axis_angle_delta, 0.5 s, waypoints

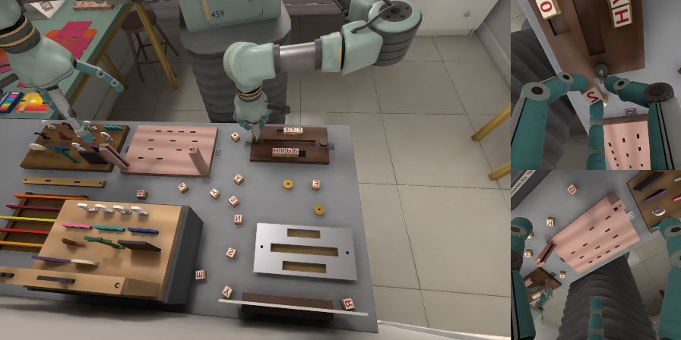R 380 -360 281, 0 0 -100, -99 -17 0, 142, tips 0 -82 147, 71 41 147, -71 41 147. L 356 0 81, -9 3 -100, 100 -1 -9, 25, tips 0 20 145, 18 -9 146, -18 -10 146. Base. Camera 812 -41 640, -49 3 -87, 18 98 -7

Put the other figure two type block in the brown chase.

right position: 0.0 0.0 0.0
left position: -0.8 5.1 0.6; rotation: -0.19 0.04 -0.98 55.0; gripper: 1.0; index: -0.3 0.1 -0.1; middle: 0.4 0.1 -0.1
base: 0.0 0.0 0.0
